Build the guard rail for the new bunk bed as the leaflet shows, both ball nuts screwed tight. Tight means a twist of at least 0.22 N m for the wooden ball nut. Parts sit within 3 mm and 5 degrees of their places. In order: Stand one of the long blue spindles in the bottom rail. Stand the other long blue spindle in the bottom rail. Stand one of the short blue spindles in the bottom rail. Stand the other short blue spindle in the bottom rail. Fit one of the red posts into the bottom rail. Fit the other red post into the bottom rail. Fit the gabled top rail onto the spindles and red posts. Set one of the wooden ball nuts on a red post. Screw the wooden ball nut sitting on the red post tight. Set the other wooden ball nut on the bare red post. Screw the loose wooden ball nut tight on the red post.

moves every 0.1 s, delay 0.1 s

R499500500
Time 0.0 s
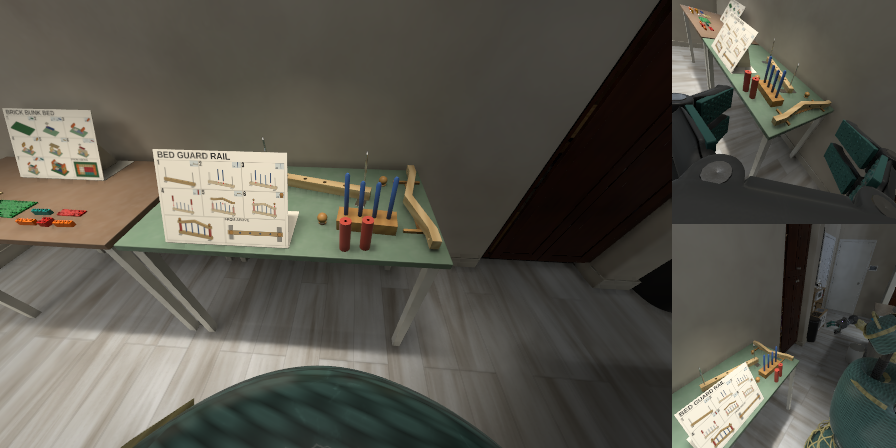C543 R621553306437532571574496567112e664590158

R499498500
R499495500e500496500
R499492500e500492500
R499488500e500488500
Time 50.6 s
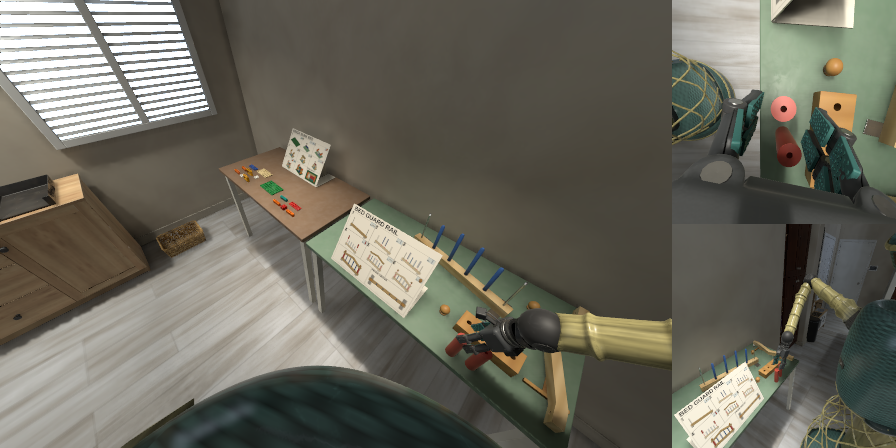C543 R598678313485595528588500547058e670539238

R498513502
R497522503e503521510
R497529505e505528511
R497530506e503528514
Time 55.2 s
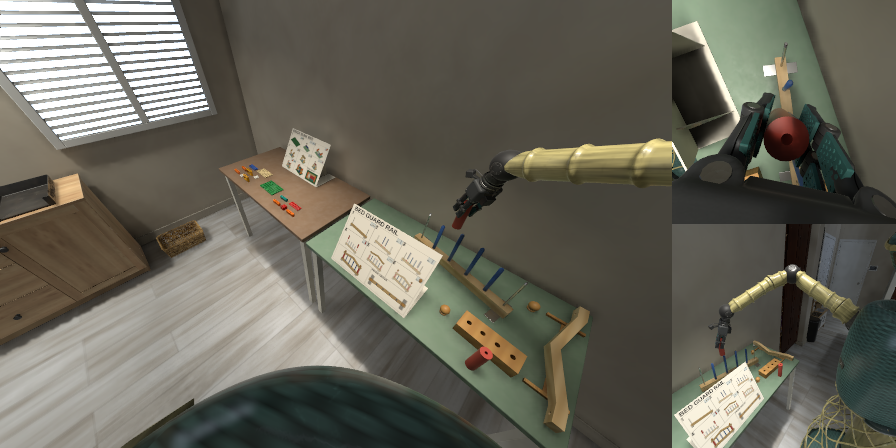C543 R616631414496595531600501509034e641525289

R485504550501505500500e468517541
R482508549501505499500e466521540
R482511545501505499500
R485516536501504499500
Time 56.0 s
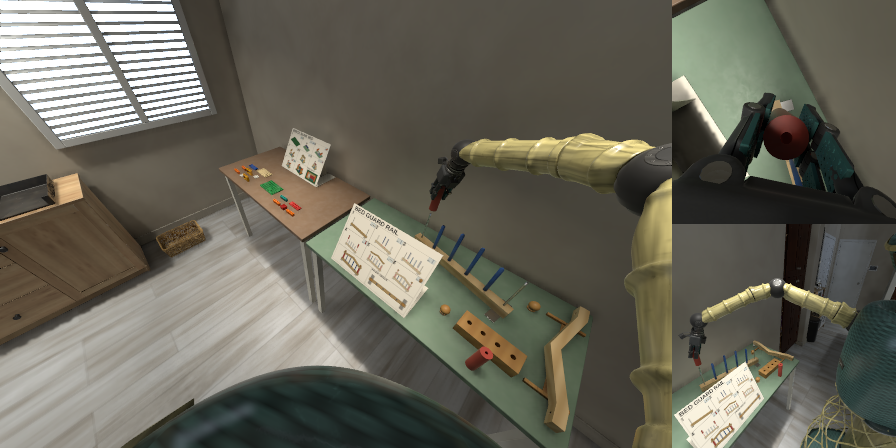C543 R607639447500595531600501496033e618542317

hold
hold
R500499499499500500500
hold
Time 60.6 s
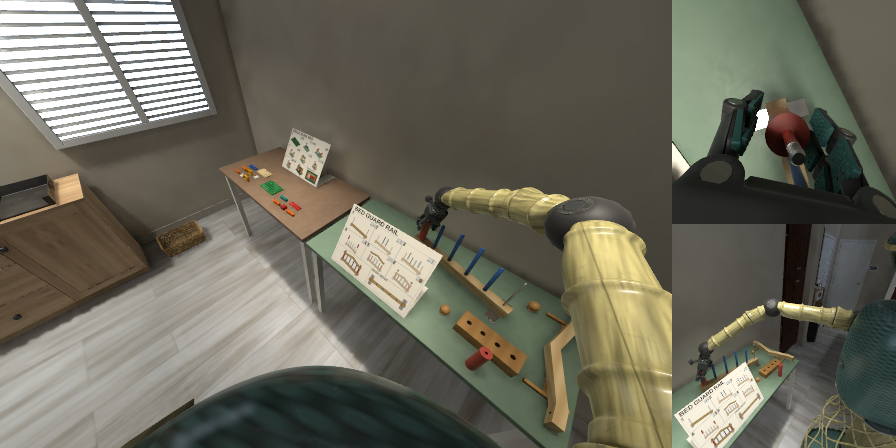C543 R607684447500595532600501496059e614571324

R499458487e516464487
R500449489501499500500
R500449492501498501500
R501457487502497501500
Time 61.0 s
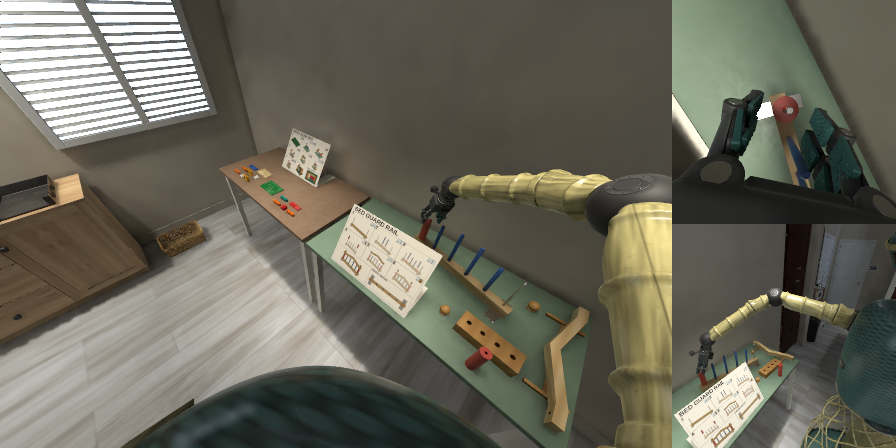C543 R607666443500594533600501497058e620556320

R501469478502497501500
R503483463502497501500
R503494452502497501500
R503499447503497500500e525471466
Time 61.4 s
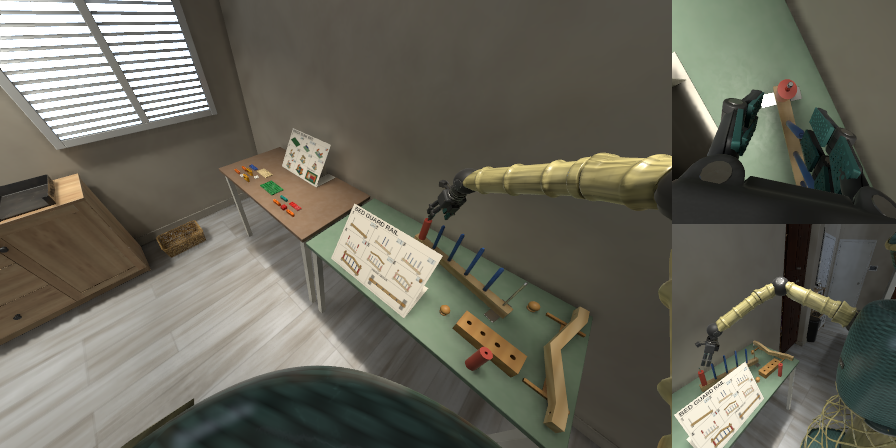C543 R607655430498593537600502502058e628541310

R503500446503496500500e523473466
R503501446502496501500e520474467
R503500446502497501500e516474469
R503500445502497501500
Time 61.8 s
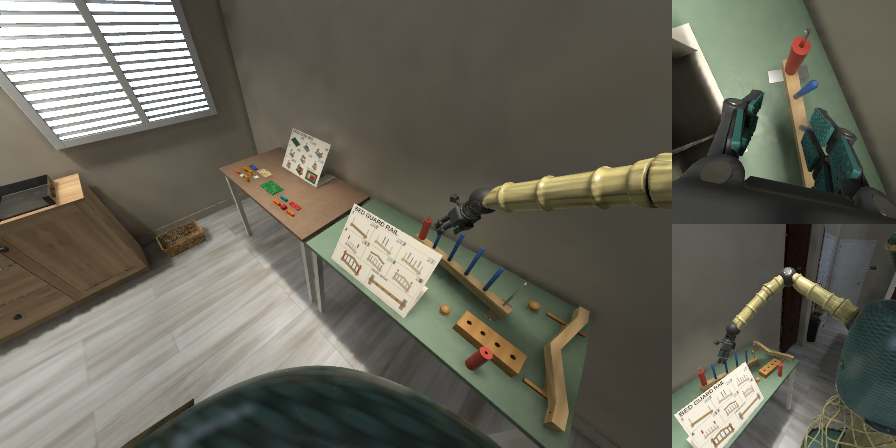C543 R608655407495591541600502507058e636527295

R503500445502497500500
R504500446502497500500e508475471
R503501446502496500500e514483467
R503502445502496501500e525495459
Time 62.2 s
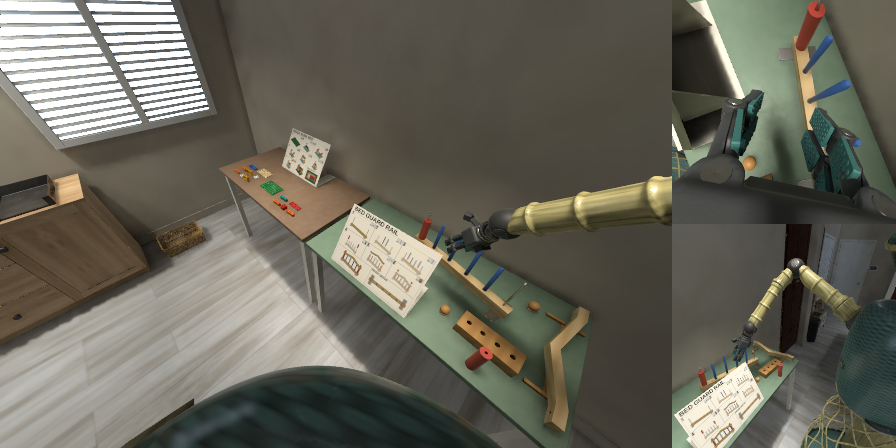C543 R610654383493589545599502511058e640515282

R504502445502497501500e535507450
R505501444502497501500e539515443
R503501445502497501500
R502502446502497500500
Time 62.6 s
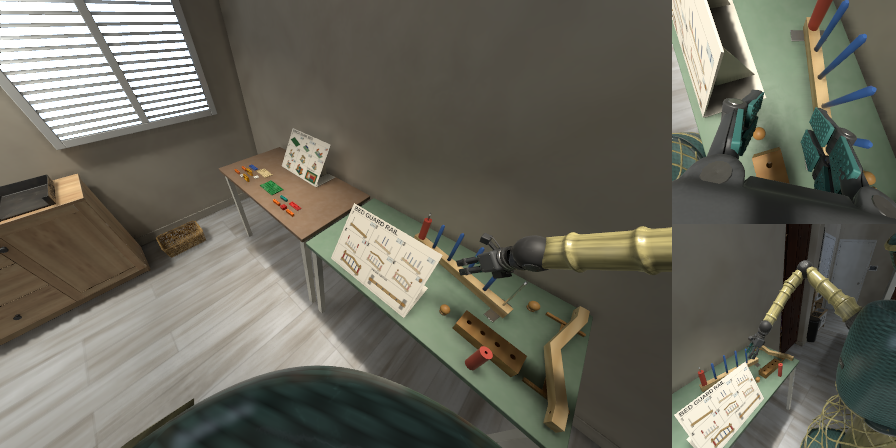C543 R610654360490587548599502517058e653517261

R503504446503497500500
R504507446503497500500
R504511446502497501500e522528437
R504516447502496501500
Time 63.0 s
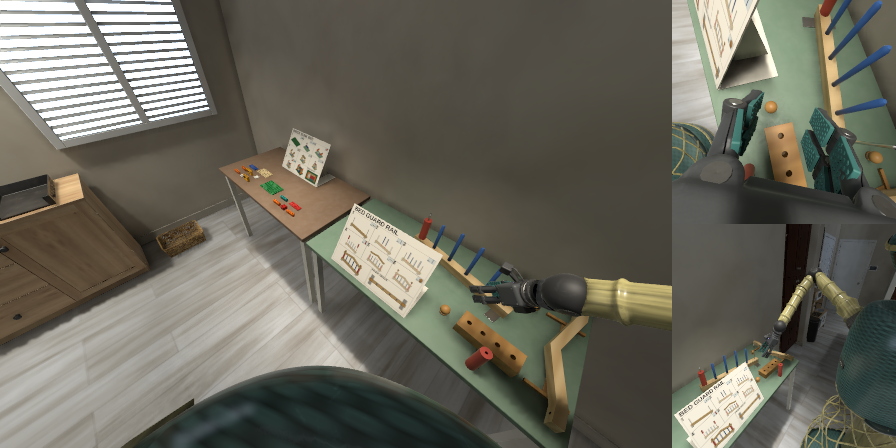C543 R611656336487584552598502521058e666527233

R503519449503496500500
R502522450503497500500
R502524452502497500500
R502524458502497500500
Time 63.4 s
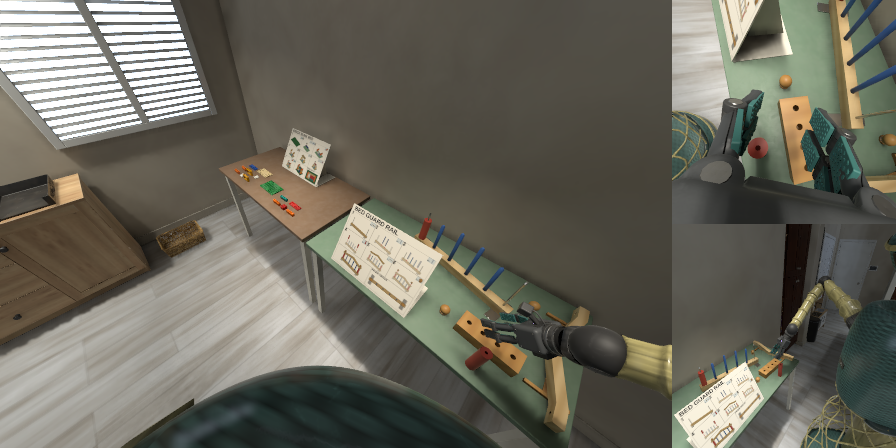C543 R612664314484582556597501526058e673542205

R502522464501498500500e499517464
R502520469501498500500
R501520477501498500500
R499520486
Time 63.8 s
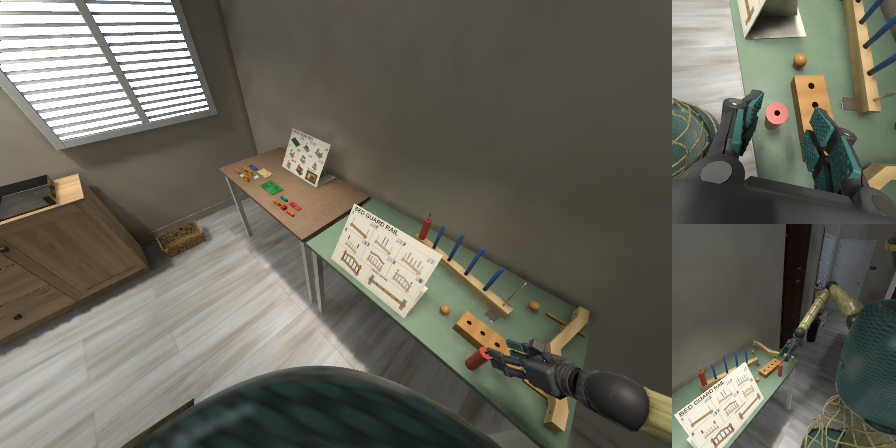C543 R613674299481580558595501530058e672552187

R497518496500499500500
R498514502500500500500
R499507503
hold
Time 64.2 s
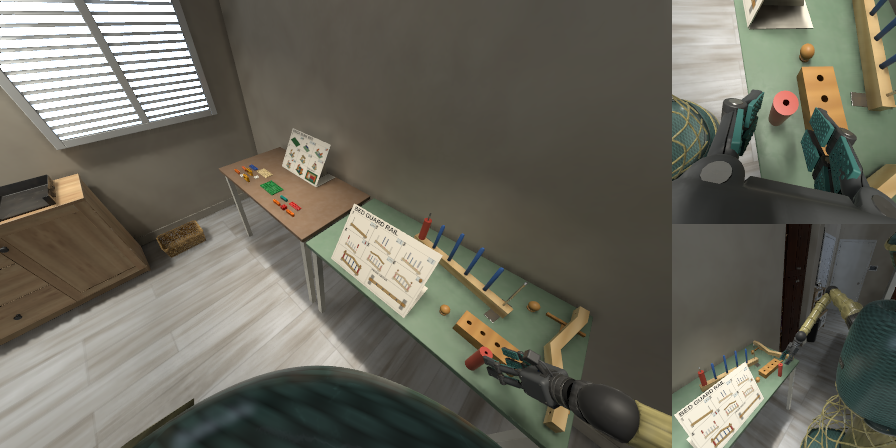C543 R612681298481579558595501530058e672561182

hold
hold
R497505504
R497510506
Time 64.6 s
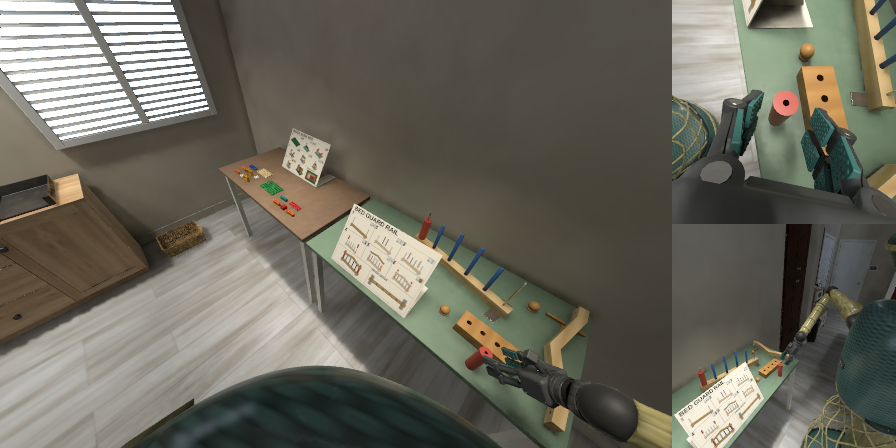C543 R612681298481579558595500531058e673562182

R498511505
R498508505
R498506505
R498506505
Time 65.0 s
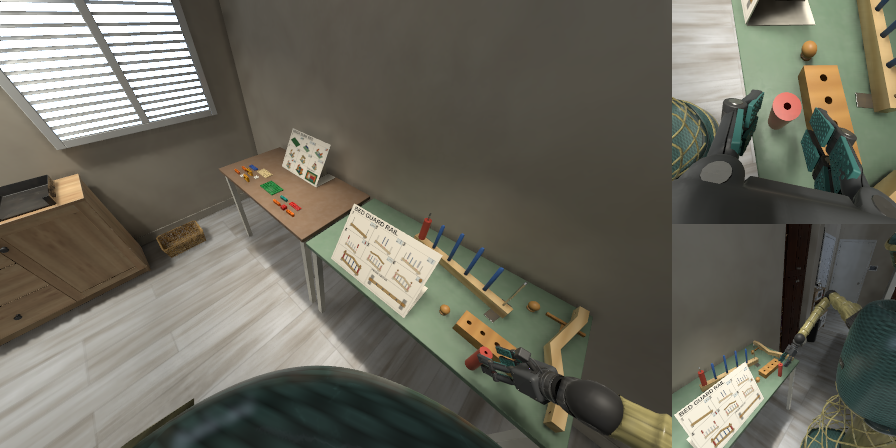C543 R611685301481579558595501530058e673570182

R498507505
R498507504
R498507504
R497510507e504498521
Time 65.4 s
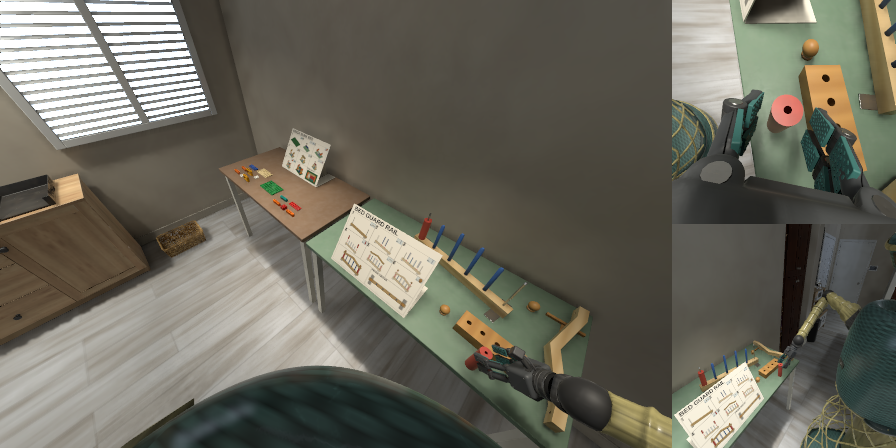C543 R611688302481579558595501530058e674570188

R496514511e504500532
R495516513e504505529
R495514510e502511518
R497509506e501512507
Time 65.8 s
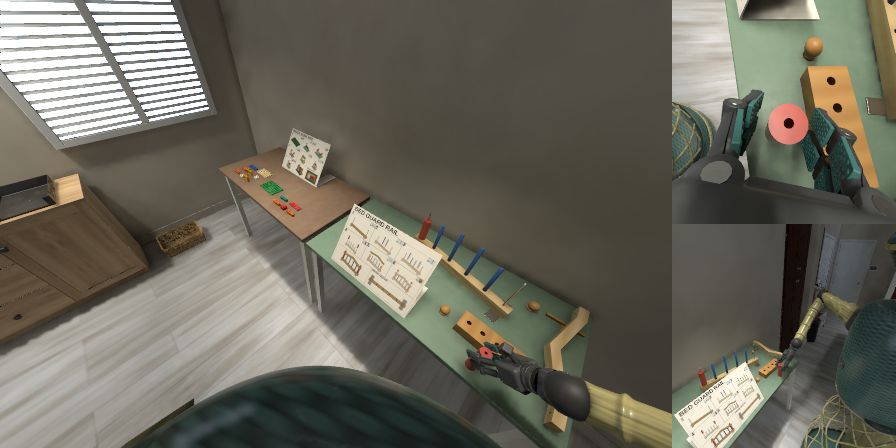C543 R609694307481580558595501530058e676571199

R499503502e501506500
Re500501499
R499500500
hold
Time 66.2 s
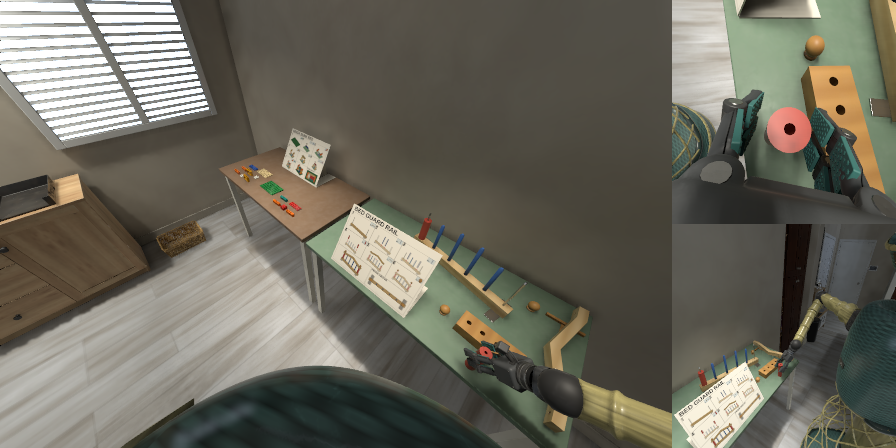C543 R609696308481579558595501530058e676574201

hold
R500499500500500500460
R500499500500500500460
R499500500500500500460
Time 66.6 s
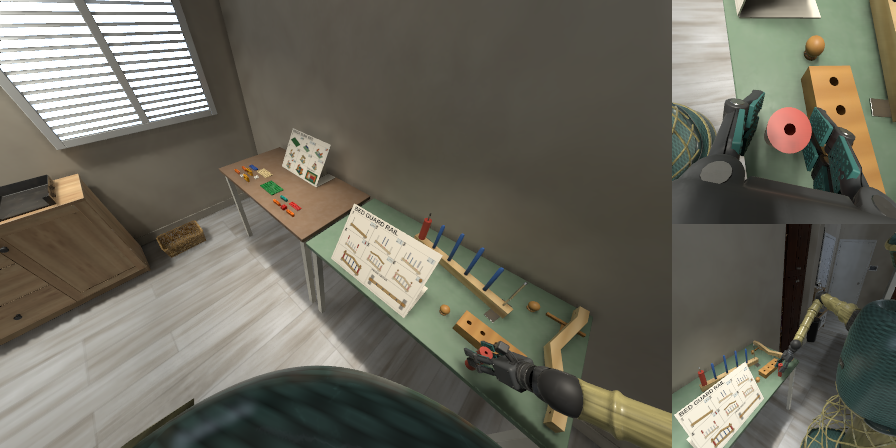C543 R609696308481579558595501530049e676574201

R499500500500500500462
hold
hold
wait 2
R500492500e498499492
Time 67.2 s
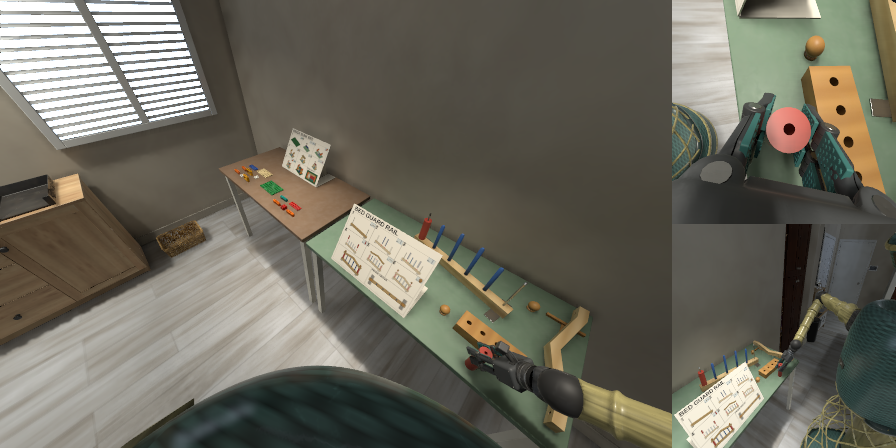C543 R609696308481579558595501530032e676574201

R500483501e498498484
R502473503
R505467506500503500500
R512463514500507500500
